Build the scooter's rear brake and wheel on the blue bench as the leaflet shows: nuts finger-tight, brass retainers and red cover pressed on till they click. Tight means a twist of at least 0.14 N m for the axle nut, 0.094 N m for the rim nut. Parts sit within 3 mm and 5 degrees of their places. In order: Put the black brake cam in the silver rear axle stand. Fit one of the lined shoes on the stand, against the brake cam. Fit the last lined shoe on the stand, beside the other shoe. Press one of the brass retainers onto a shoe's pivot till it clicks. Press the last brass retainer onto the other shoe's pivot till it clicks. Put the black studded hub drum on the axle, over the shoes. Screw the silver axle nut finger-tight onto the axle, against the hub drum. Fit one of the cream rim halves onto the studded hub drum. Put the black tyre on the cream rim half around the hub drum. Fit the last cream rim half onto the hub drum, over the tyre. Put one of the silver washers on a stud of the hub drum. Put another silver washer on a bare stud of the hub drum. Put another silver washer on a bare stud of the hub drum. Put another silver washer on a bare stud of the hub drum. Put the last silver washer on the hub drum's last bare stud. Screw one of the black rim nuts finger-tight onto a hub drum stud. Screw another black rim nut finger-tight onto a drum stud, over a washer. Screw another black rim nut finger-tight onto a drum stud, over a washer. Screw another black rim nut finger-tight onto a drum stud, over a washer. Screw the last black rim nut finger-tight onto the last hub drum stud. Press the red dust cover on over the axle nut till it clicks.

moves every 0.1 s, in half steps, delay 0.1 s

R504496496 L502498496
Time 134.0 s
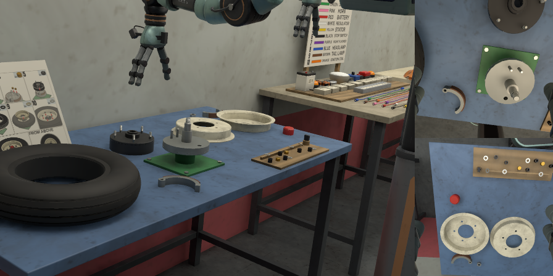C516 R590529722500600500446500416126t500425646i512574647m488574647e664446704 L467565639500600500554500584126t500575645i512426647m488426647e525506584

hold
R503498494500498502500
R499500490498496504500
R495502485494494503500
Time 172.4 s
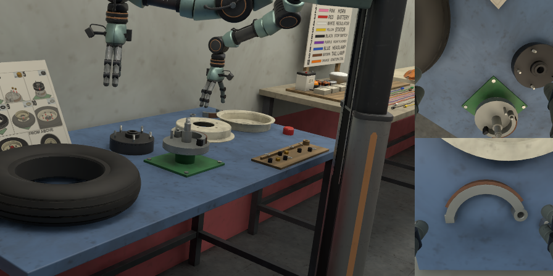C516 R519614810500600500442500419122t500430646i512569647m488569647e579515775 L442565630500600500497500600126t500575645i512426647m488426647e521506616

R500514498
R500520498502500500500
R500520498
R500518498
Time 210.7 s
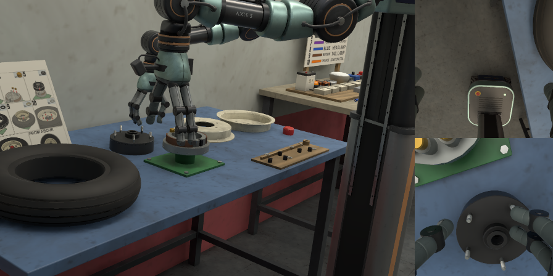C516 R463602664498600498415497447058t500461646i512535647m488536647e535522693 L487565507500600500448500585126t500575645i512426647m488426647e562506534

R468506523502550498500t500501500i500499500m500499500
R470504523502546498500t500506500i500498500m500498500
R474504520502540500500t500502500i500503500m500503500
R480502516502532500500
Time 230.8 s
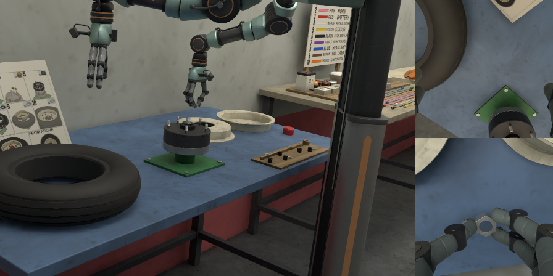C516 R502611778500600500428500431014t500485644i512515646m488516646e571520751 L435565612500600500499500600126t500575645i512426647m488426647e514506597

B489563502
B489565502
B489565502
B490563501
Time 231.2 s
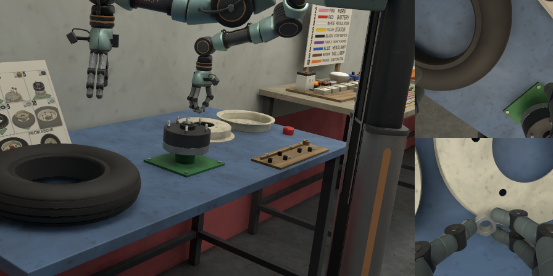C516 R506611751500600500428500431014t500485644i512515646m488516646e574520724 L440565585500600500498500600126t500575645i512426647m488426647e519506570

B490558501
B492549501
B494538502
B496527501
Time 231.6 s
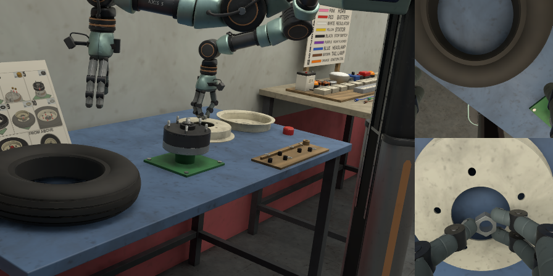C516 R510610729500600500428500430014t500485644i512515646m488516646e578520703 L445565562500600500498500600126t500575645i512426647m488426647e523506549

B497514500
hold
hold
hold
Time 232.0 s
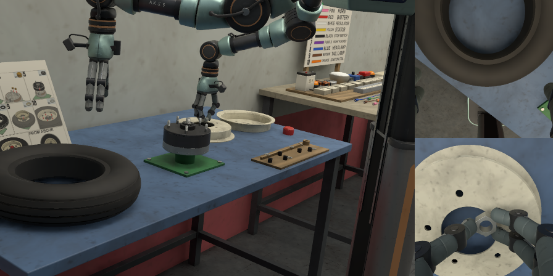C516 R510611726500600500428500430014t500485644i512515646m488516646e579520700 L445565560500600500498500600126t500575645i512426647m488426647e524506545

hold
hold
R503492490500498500500
R498490476500484500500
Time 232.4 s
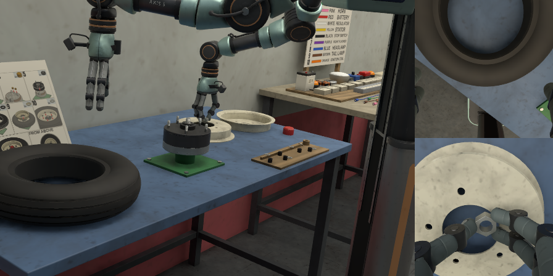C516 R510610726500600500429500430014t500485644i512515646m488516646e579520700 L445565559500600500498500600126t500575645i512426647m488426647e524506545

R494484455500468500500
R489476429500450500500
R487468408500434500500
R485464400500428500500
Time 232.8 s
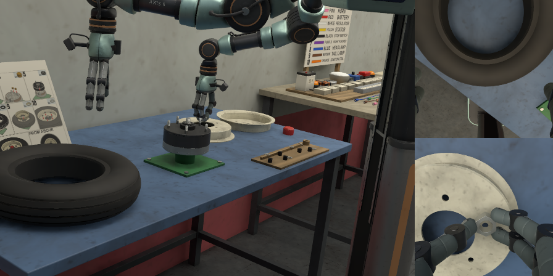C516 R508606713500600500455500411014t500485644i512515646m488516646e582522698 L445565560500600500498500600126t500575645i512426647m488426647e524506545

R486462396500426500500
R486464398500428500500 L502498498
R484464396500426500500
R484464396500426500500
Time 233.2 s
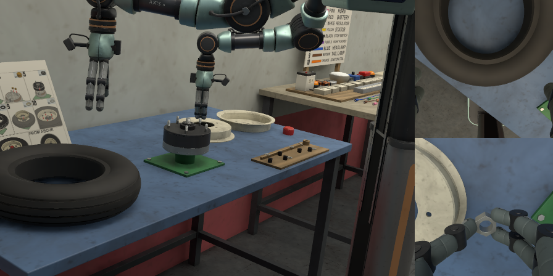C516 R505599692500600500506500400014t500485644i512515646m488516646e584528690 L445565560500600500498500600126t500575645i512426647m488426647e524506545

R484464396500426500500
R484466398500426500500
R484466398500428500500
R484464398500428498500
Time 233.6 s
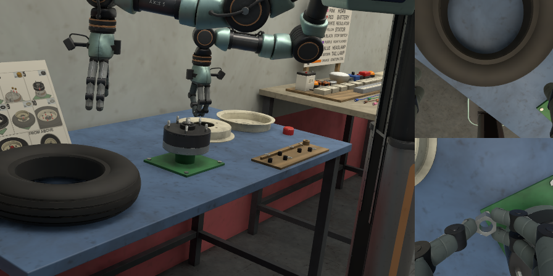C516 R501593671500600501556501417014t500485644i512515646m488516646e581536675 L445565560500600500498500600126t500575645i512426647m488426647e524506545

R486464396500426498500
R486468398500426500500
R485474402500432500500
R489486423500444500500
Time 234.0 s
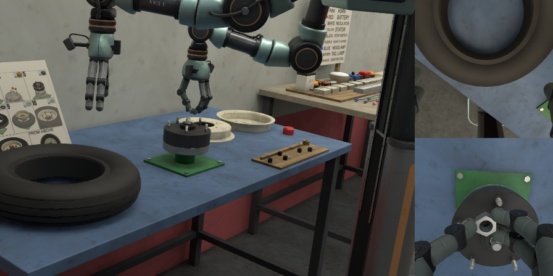C516 R497586650500600501589500455014t500485644i512515646m488516646e576541653 L445565560500600500498500600126t500575645i512426647m488426647e524506546

R493496445500458500500
R498502474500478500500
hold
hold
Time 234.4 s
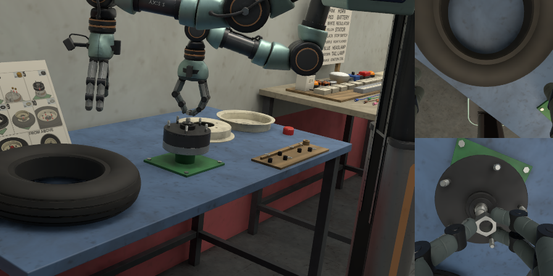C516 R496586643500600501596500474014t500485644i512515646m488516646e575541644 L445565560500600500498500600126t500575645i512426647m488426647e524506546

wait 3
R502498500
hold
R502500500
hold
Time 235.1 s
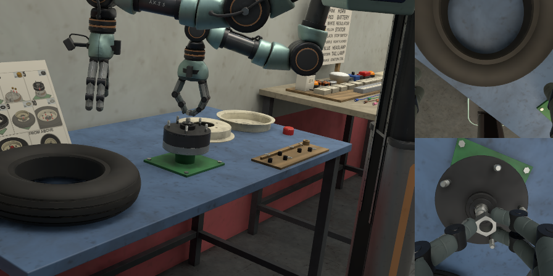C516 R496586643500600500596500473014t500485644i512515646m488516646e575541644 L445565560500600500498500600126t500575645i512426647m488426647e524506545

hold
hold
R502498502
R500500504
R495504508
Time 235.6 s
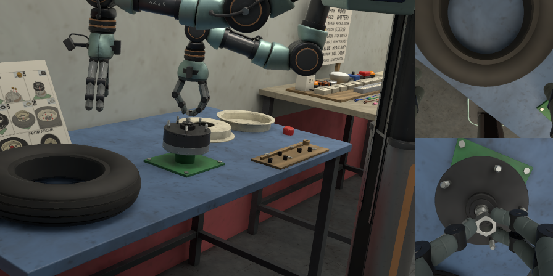C516 R496587644500600501596500473014t500485644i512515646m488516646e575541645 L445565560500600500498500600126t500575645i512426647m488426647e524506545

R495506506
R500506502
R502508500
R502508498
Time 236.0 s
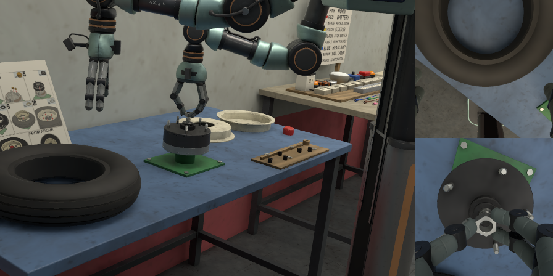C516 R495589644500600500596500473014t500485644i512515646m488516646e575541646 L445565560500600500498500600126t500575645i512426647m488426647e524506545

R502508498
R502508498
R502508500
hold
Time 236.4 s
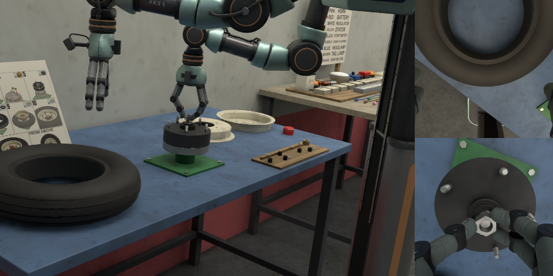C516 R495591644500600500596500473014t500485644i512515646m488516646e575541646 L445565560500600500498500600126t500575645i512426647m488426647e524506545

hold
hold
R504496500500546500500
R504494502500594500500
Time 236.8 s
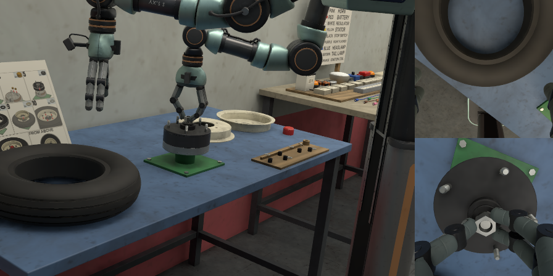C516 R495591644500600500593500463014t500484645i512515646m488515646e575541646 L445565560500600500498500600126t500575645i512426647m488426647e524506545

R504494502500616500500
R504494502500620500500
R504494500500618500500
R506494501500620500500
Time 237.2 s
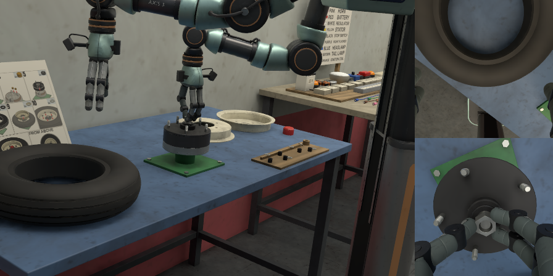C516 R495591645501600500535500406014t500484645i512515646m488515646e575541646 L445565560500600500498500600126t500575645i512426647m488426647e524506546

R506496501502618500500
R504496500502620500500
R504496498500618500500
R504496498500620502500
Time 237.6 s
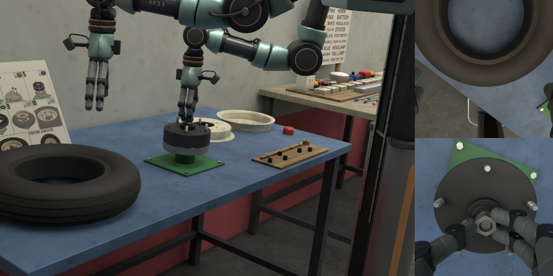C516 R496591644500600500453500412014t500485645i512515646m488516646e575541646 L445565560500600500498500600126t500575645i512426647m488426647e524506546

R504496498500620500500
R504496498500620500500
R502496498500620500500
R502496498502618500500
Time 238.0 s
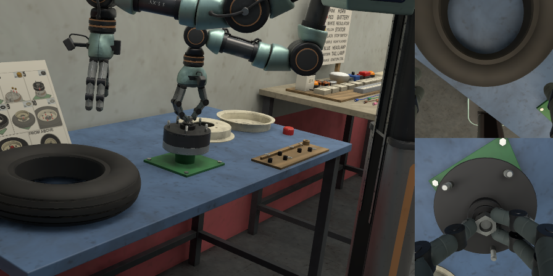C516 R496591644500600500403500477014t500485645i512515646m488516646e576541646 L445565560500600500498500600126t500575645i512426647m488426647e524506546

R502496498500618500500
R502496498500618500500
R502496498500618500500
R502496498500620500500
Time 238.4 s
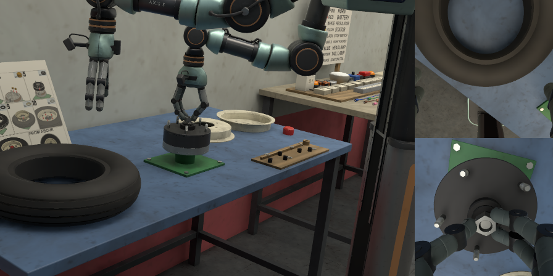C516 R496591644500600500418500557014t500484645i512515646m488515646e575541646 L445565560500600500498500600126t500575645i512426647m488426647e524506546

R500496500500620500500
R500496500502620500500
R500496500502618500500
R500496500500620500500
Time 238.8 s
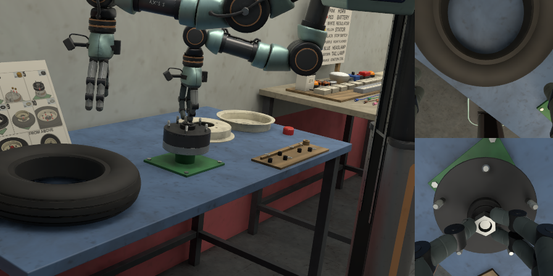C516 R496591644500600500489500599014t500484645i512515646m488515646e575541645 L445565560500600500498500600126t500575645i512426647m488426647e524506545

R502496500500620502500
R502496500500618500500
R502496500500620500500t500509497i500493498m500492497
R502496502500618500500t500504499i500497499m500497499
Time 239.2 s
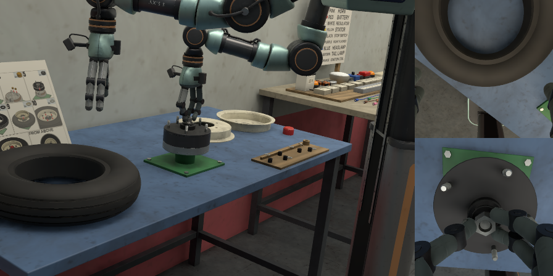C516 R495591644500600500568500574014t500484645i512515646m488515646e575541646 L445565560500600500498500600126t500575645i512426647m488426647e524506546

R502496502502616500500t500499500i500501500m500501500
R502496500502586500500t500498500i500502500m500502500
R502496500500542500500t500497500i500504500m500503500
Rm500503500
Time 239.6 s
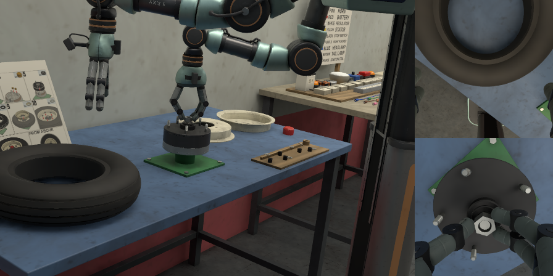C516 R495591644500600500597500524019t500481645i512517646m488517646e575541646 L445565560500600500498500600126t500575645i512426647m488426647e524506546

hold
R502498498500498500500i500502500
R502498498500466500500t500499500m500501500
R502498498500422500500t500498500i500502500m500501500
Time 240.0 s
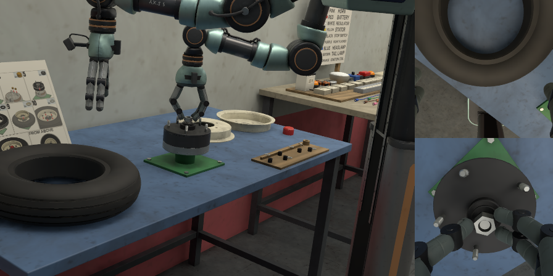C516 R495591644500600500595500532023t500480645i512519646m488520646e575541646 L445565560500600500498500600126t500575645i512426647m488426647e524506546

R504498498500392500500m500501500
R504498498500382500500
R504498498500380500500
R504498498500382500500
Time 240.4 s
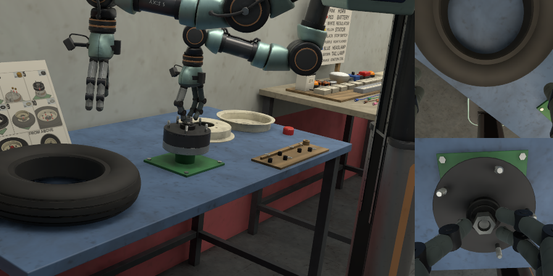C516 R496591644501600500544500590025t500478645i512521646m488520646e575541646 L445565560500600500498500600126t500575645i512426647m488426647e524506546

R504498498500382500500
R502498498500384500500
R502498498498382500500
R504498500498382500500
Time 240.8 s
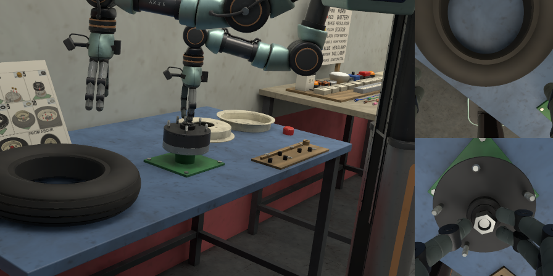C516 R496591644501600500463500593025t500478645i512521646m488521646e575541645 L445565560500600500498500600126t500575645i512426647m488426647e524506545

R504498500500382500500
R504498500500382502500
R502498500500384500500
R502498502500382500500
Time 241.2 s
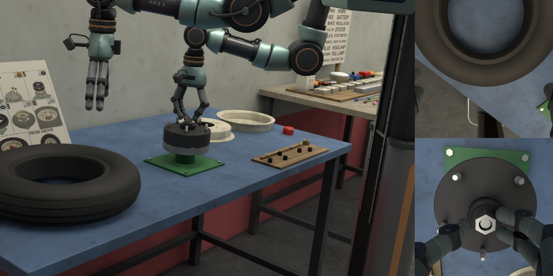C516 R496591644500600500406500534025t500478645i512521646m488521646e576541646 L445565560500600500498500600126t500575645i512426647m488426647e524506545

R502498500500382500500
R502498500500382500500
R502498500500384500500
R500498500500384500500
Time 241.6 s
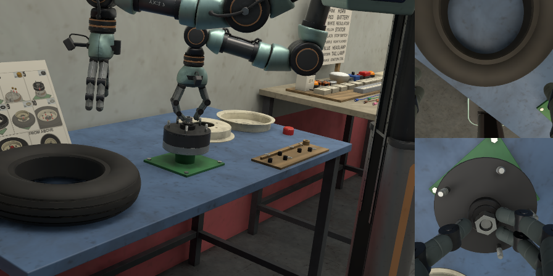C516 R496591644500600500411500454025t500478645i512521646m488521646e576541646 L445565560500600500498500600126t500575645i512426647m488426647e524506545

R500498500500380500500
R500498500500382500500
R502498500500382500500
R502498500500382500500
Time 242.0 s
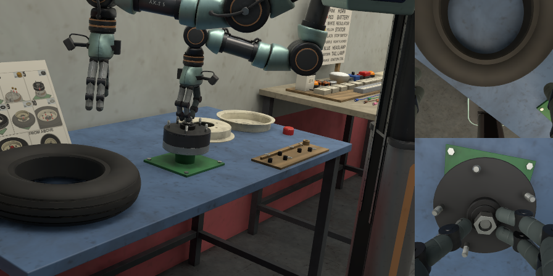C516 R496591644500600500476500403025t500478645i512521646m488521646e575541646 L445565560500600500498500600126t500575645i512426647m488426647e524506546

R500498500500384500500
R500498500500382500500
R500498498500382500500
R502498498500382500500t500501500i500499500m500499500
